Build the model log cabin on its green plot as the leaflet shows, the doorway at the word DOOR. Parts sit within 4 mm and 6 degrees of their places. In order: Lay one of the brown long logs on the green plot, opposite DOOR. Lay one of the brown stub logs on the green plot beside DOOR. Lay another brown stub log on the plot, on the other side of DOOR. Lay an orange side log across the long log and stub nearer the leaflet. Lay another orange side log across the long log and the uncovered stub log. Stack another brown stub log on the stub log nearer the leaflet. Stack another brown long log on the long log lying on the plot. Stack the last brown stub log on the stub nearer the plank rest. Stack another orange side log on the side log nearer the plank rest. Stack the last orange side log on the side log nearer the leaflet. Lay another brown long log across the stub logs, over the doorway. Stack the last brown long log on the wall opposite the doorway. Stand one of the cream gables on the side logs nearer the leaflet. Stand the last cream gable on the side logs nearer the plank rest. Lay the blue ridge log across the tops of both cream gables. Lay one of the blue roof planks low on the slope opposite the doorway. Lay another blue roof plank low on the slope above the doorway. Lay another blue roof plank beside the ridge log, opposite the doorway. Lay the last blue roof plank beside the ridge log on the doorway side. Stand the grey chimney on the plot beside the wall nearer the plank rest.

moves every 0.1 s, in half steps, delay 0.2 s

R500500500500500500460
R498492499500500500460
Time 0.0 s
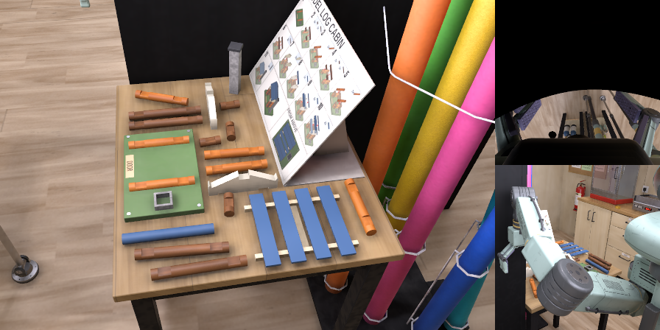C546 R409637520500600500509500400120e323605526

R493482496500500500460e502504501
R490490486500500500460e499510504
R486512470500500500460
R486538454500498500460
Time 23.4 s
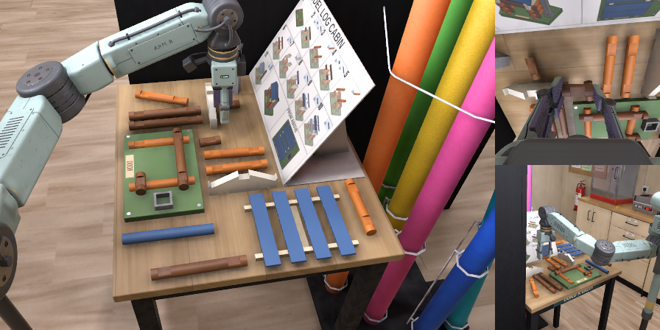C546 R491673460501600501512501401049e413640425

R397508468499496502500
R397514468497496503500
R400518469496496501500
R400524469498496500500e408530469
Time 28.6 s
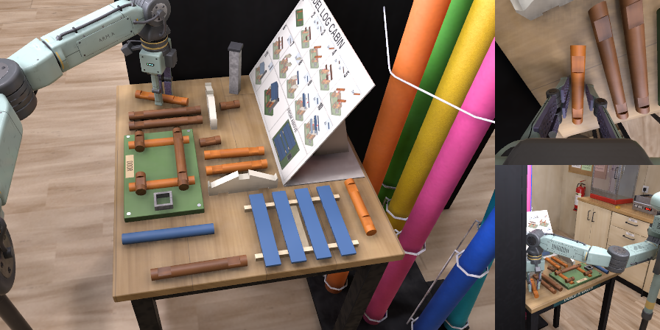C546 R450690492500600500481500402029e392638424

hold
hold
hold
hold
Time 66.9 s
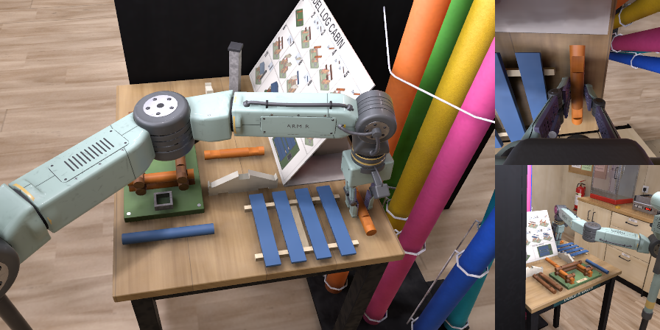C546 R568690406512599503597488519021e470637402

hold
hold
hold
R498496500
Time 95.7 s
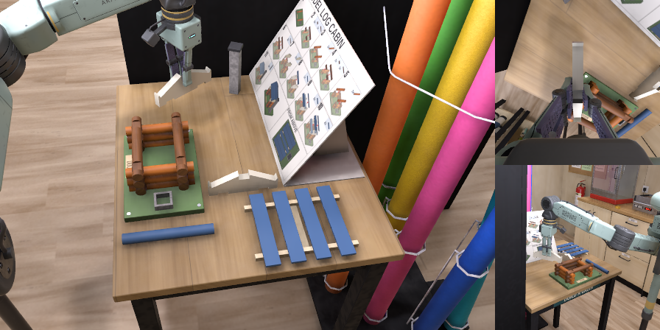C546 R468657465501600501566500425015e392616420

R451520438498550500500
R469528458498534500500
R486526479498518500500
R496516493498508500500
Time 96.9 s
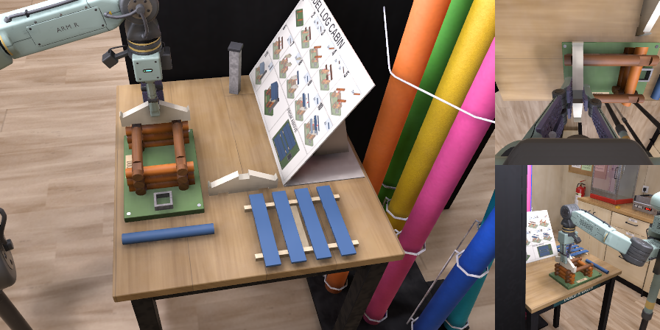C546 R455664448501600500519500402015e373622416

hold
R498502500500500500510
R498502500500500500507
hold
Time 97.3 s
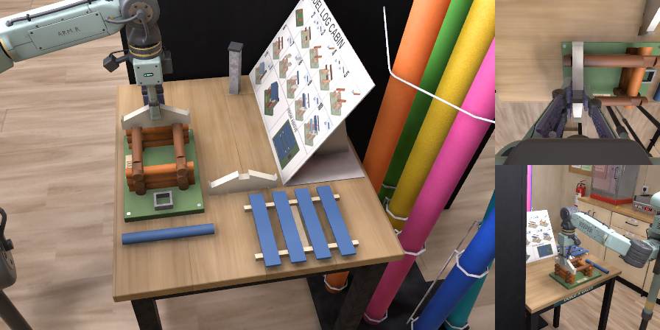C546 R455666448501600500519500402015e373624416

hold
hold
hold
R500482500e501486498
R500462500e505474497
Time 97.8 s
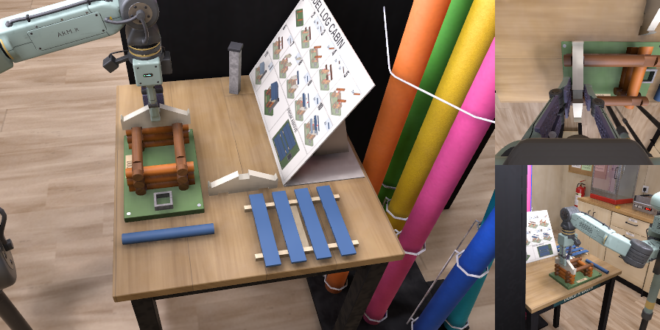C546 R455666448501600500519500402022e373624416

R501440498e509466496
R505432497e514468497
R520444489e523470500
R540466478e533478506
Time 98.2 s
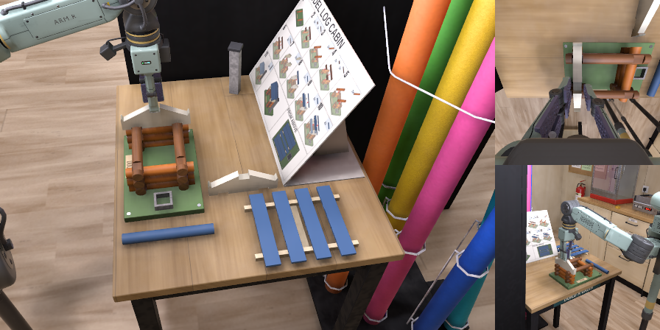C546 R455657448501600500519500402022e374619415

R561494462e544484512
R575516452
R582530449
R582538451
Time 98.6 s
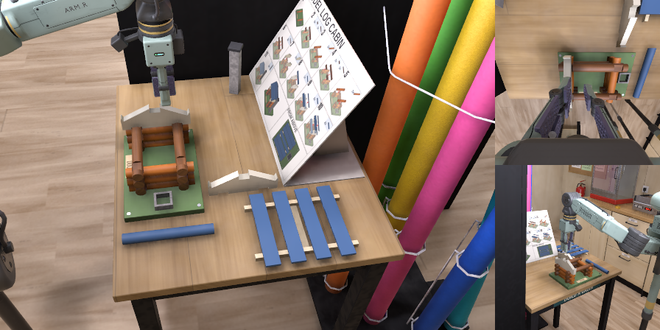C546 R465652442500600500519500402022e380614416

R579542451e560506516
R579544451500500500500e563506513
R579544451e567508512
R577544452e566512510
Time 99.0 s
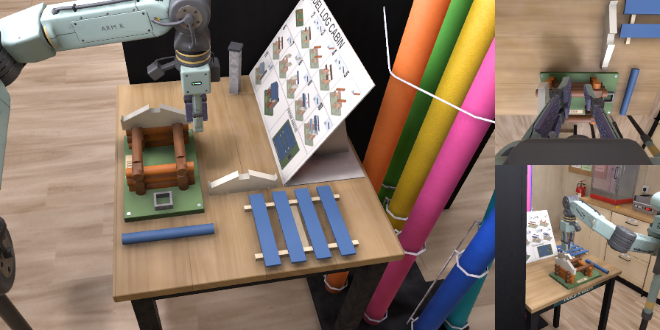C546 R483660432500600500519500402022e393616420

R573544453
R566544459
R554538468
R536528479
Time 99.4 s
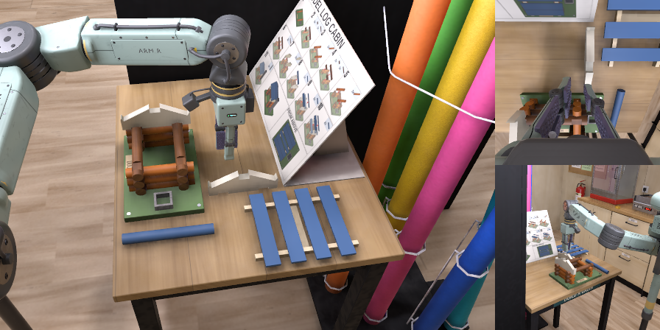C546 R499669422500600500519500402022e407618422

R516514490500500500500
hold
hold
hold
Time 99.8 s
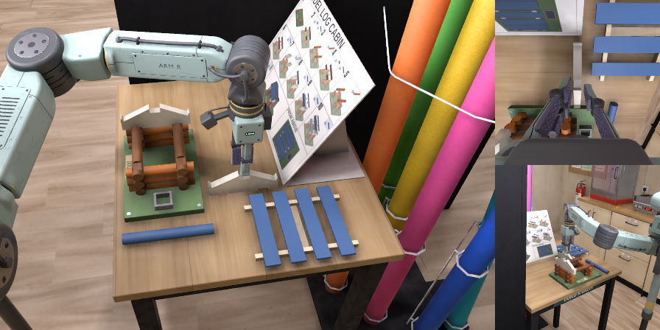C546 R505675418499600500519500402022e416621423

R500526500e499510502
R502550500500500498500e497522505
R500550500e495524505
R500534500e497514503
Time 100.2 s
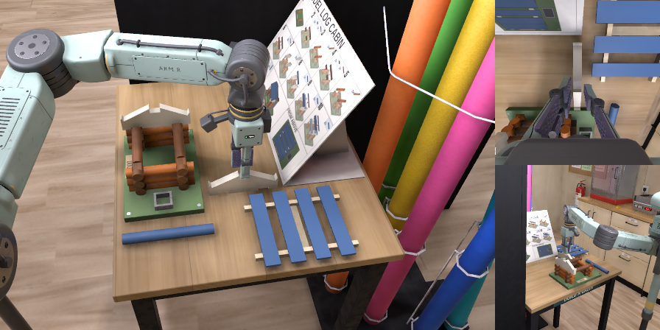C546 R505678418500600500519500402022e415622423

R500518500
hold
hold
hold
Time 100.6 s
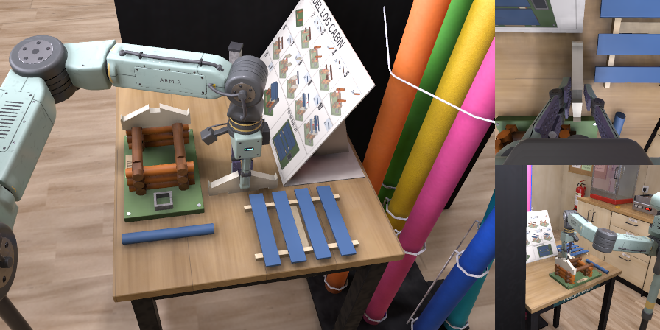C546 R505685418500600500519500402022e415626424

R500500500500500500478
hold
hold
hold
hold
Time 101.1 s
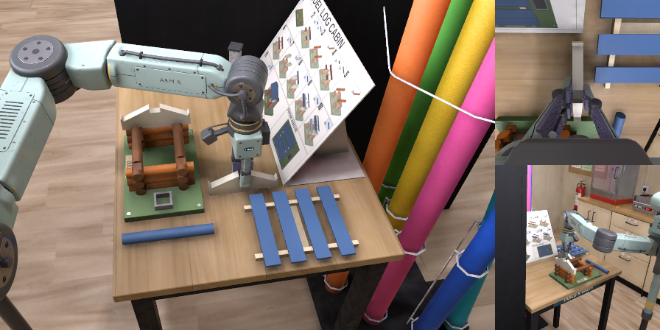C546 R505685418500600500519500402016e415626424

hold
hold
hold
R500490500
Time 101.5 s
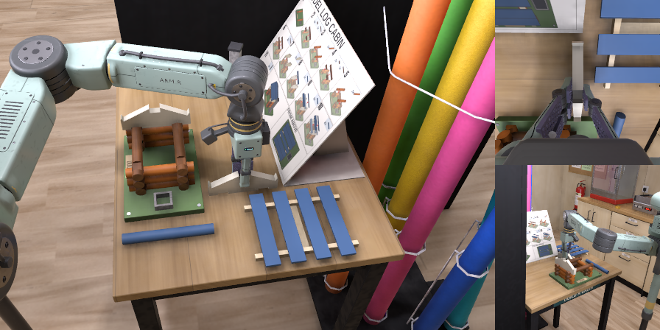C546 R505685418500600500519500402015e415626424

R500472500
R496446499
R487422499e490462492
R471410501e477452489
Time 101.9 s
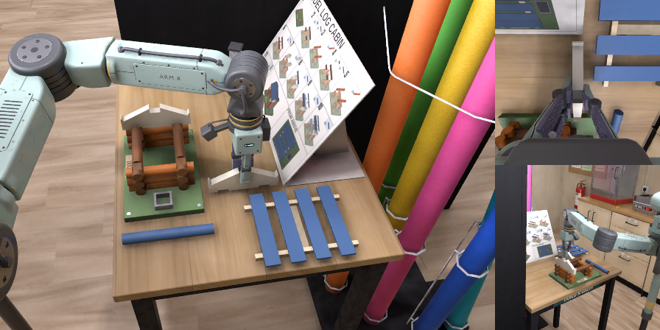C546 R505681418500600500519500402015e415625424

R452408500e458452488
R429426497
R413450497
R399470499e406490486
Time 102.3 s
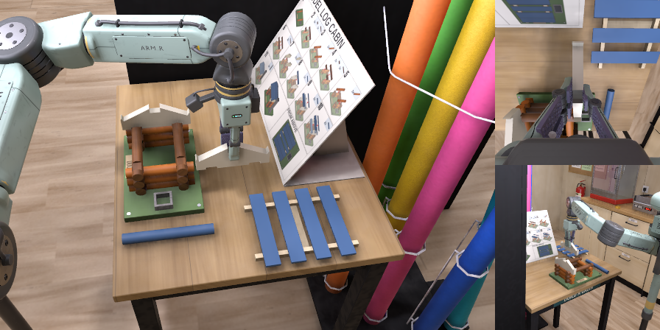C546 R498662417501600500519500402015e410616422

R396490497
R394502496
R400512496e408518478
R421520497e424516478
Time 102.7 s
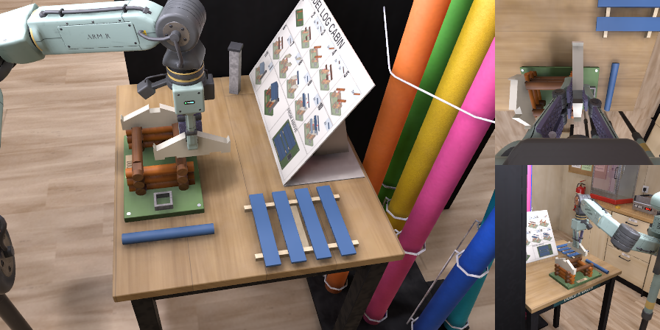C546 R476657417501600500519500402015e390614419

R450528498
R477526500500500502500
R492516500
hold
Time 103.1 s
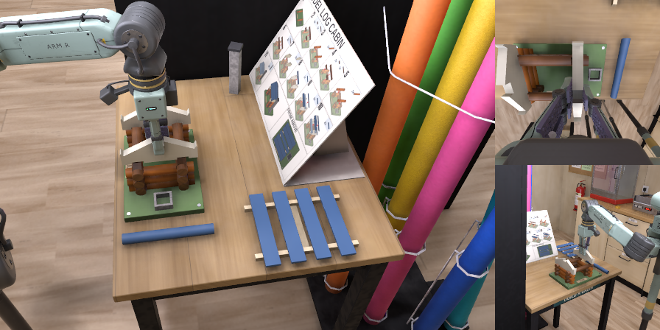C546 R462661416501600500519500402015e374618415

R500500500
hold
R500504500
R500512500498500499500
R500516502
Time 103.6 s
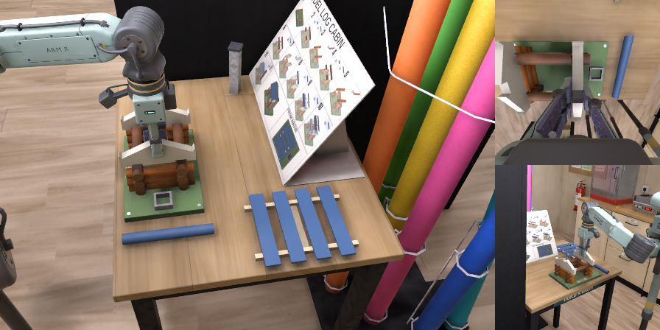C546 R462662416500600500519500402015e373619414

R500516502
R500512500
hold
R500502500500500500510
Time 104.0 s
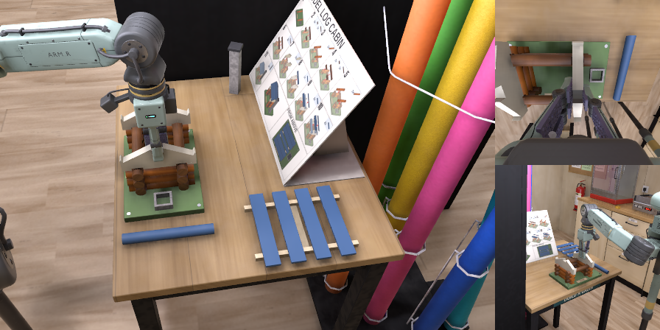C546 R462666416501600499519499402015e372621415

R500500500500500500507
hold
R500500500
hold
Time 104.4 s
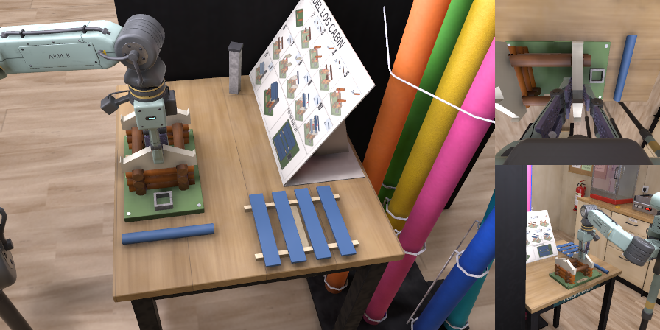C546 R462666416501600499519499402022e372621415

hold
R500480500
R500456500
R501432496e513460493
R503424487500500500507e512454491
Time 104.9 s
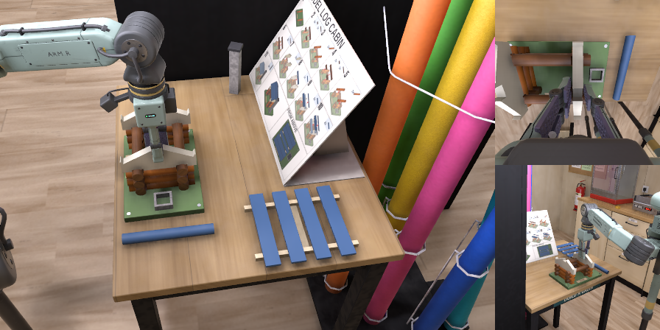C546 R462665416501600499519499402022e373621415

R507448469e513468495
R511488454e514482499
R515532436500502502500e514498505
R516564430e515512511
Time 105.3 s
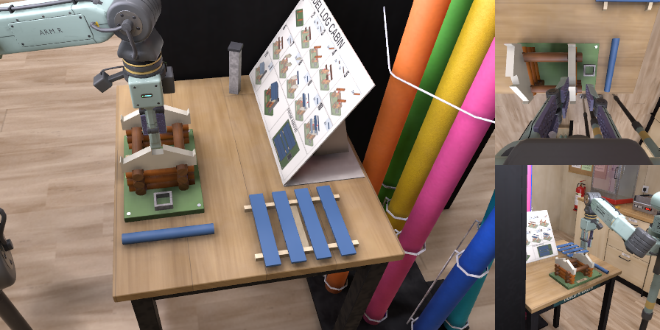C546 R463651412501600499519499402029e375613413

R516582430e518520514
R516588432e520522516
R515588435e527522516
R512584439e531518515
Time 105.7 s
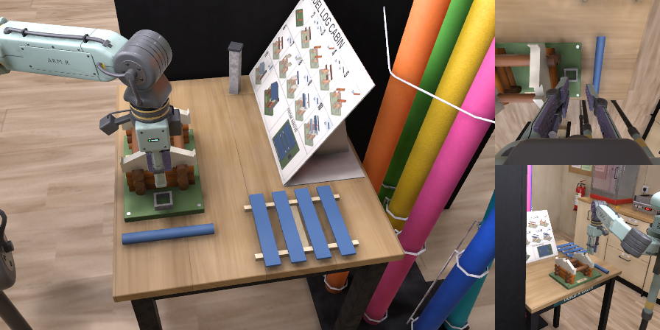C546 R466665397500600500518500402029e378614415

R509568454e526518514
R505548470
R502524485
hold
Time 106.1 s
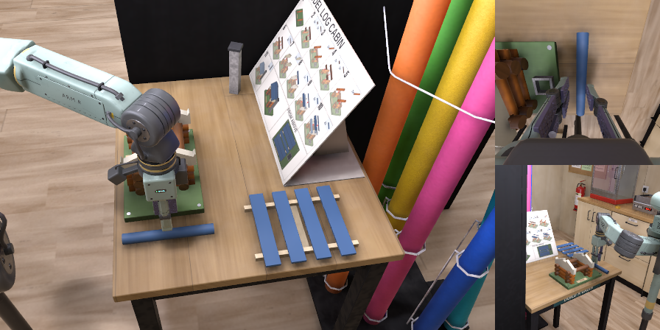C546 R469681386500600500518500402029e384618419

R500500500500502500500
hold
hold
R502514500
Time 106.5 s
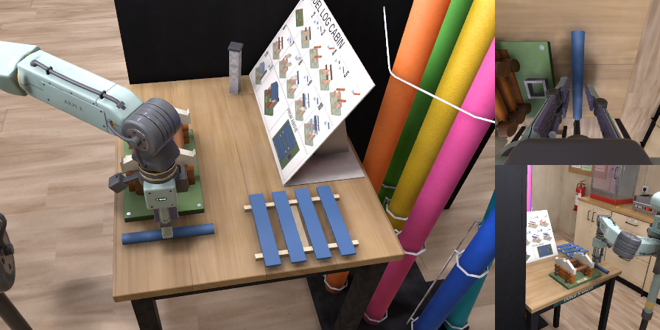C546 R469683385500600500518500402029e385620419

R502528500
R500534500
R500530500
R500516500
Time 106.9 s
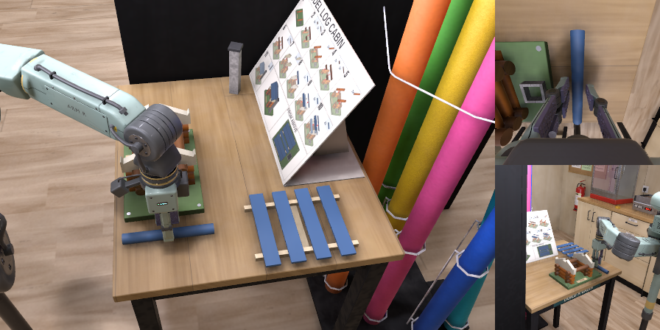C546 R469686385500600500518500402029e386621420

hold
R500500500
hold
R500500500500500500471
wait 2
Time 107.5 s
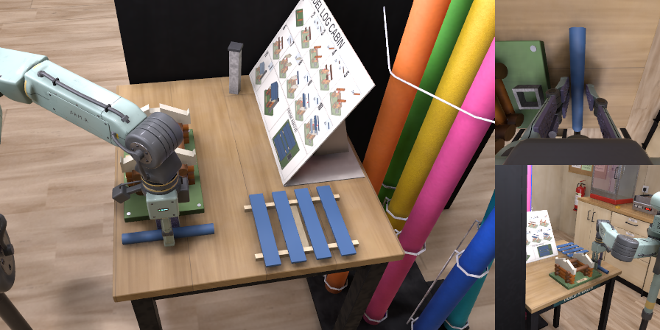C546 R469690385500600500518500402029e386623421

hold
hold
hold
hold
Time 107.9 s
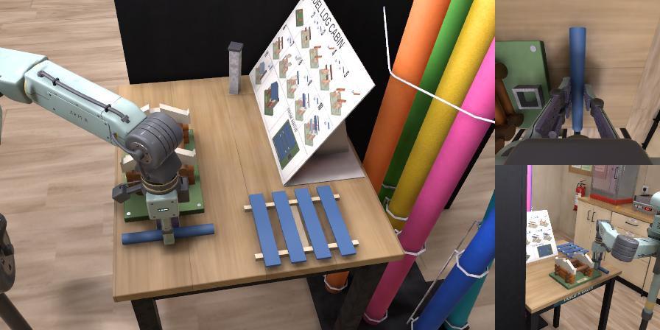C546 R469690385500600500518500402021e386623421

hold
R500498500
R500482500500502500500
R500462502500508500500
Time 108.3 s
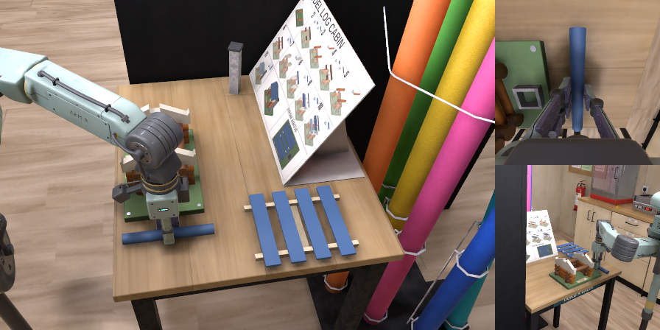C546 R469690385500600500518500402020e386623421

R500438506500524500500e492476492
R499418511500540500500e490478492
R494408518500552500500e488486493
R493410529500560500500e490492494
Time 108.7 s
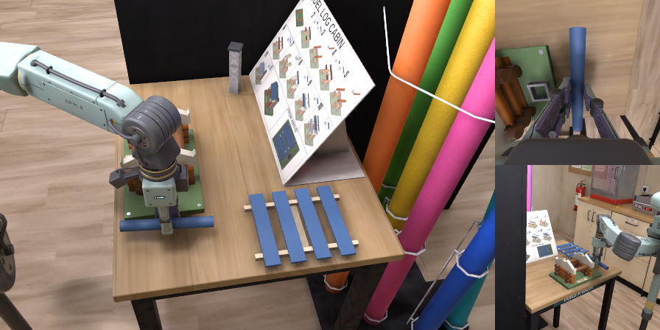C546 R469680386500600500506500400020e385621420

R491420539500562500500e488496495
R490434550500560502500e483478488
R488446561500562502500e479484489
R486456567500562500500e473480484
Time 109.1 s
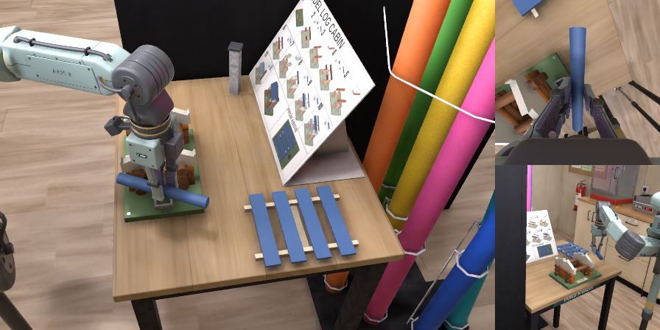C546 R468664391501600500469500405020e382618418

R483472572500560500500e474492488
R483480581502562500500e476490487
R483488587502562500500e482500492
R479492590502560500500e485492489
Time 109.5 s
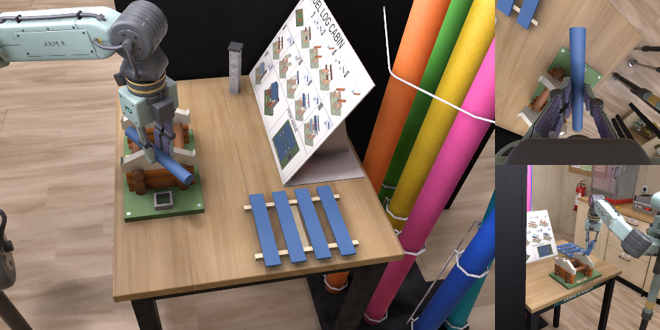C546 R464654407500600499427500432020e377615415

R479500590502556500500e485496491
R482508583502548500500e489488490
R488518561502534500500e492494494
R494522533502520501500
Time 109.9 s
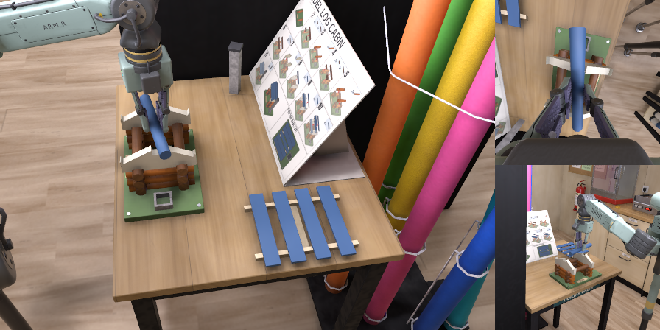C546 R460653426500600499405500468020e373614413

R499518511502510500500
hold
hold
R500500500
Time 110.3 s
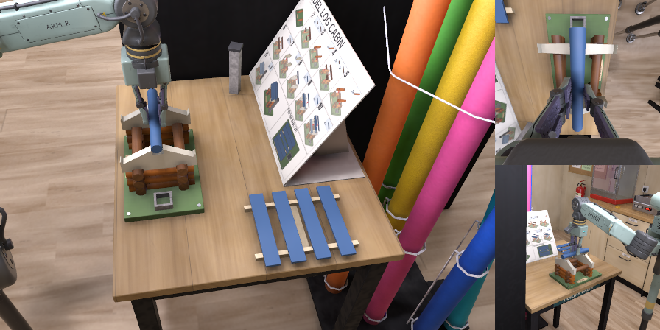C546 R458657432500600500402500481020e372615413

hold
R500506500
R500514500
R500518500
R500516500
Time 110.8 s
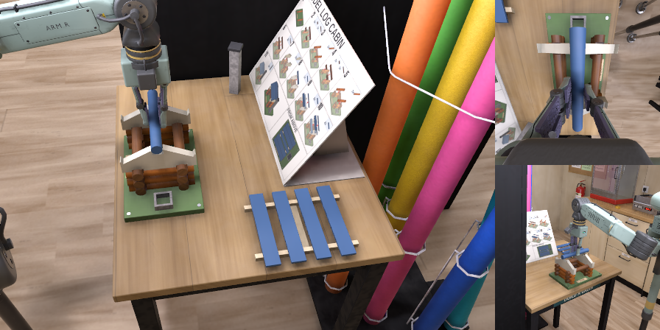C546 R458657432500600500402500481020e372615413

R500512500
R500510500
R500508500
R500504500498500500510
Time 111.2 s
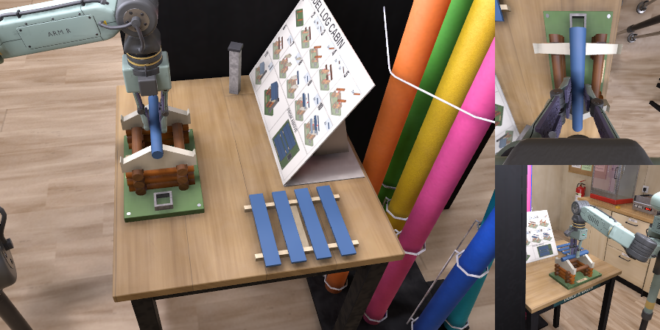C546 R458661432500600500402500481020e372617413

R500502500498500500507
hold
hold
hold
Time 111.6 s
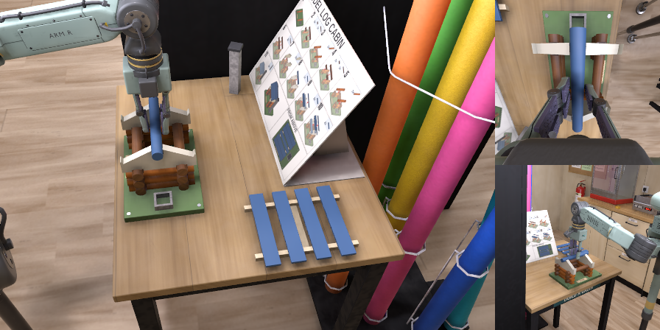C546 R458662432500600499402500481027e372618414

hold
R502480500e503484497
R505462497e509472496
R521454484
R540462469500502502510
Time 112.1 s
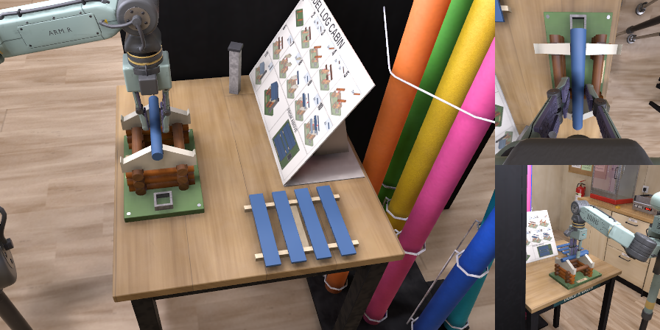C546 R459660432500600499402500481027e372617414

R563484453
R576508442500500500500e562484516
R581528438e566490516
R578538441e568498518
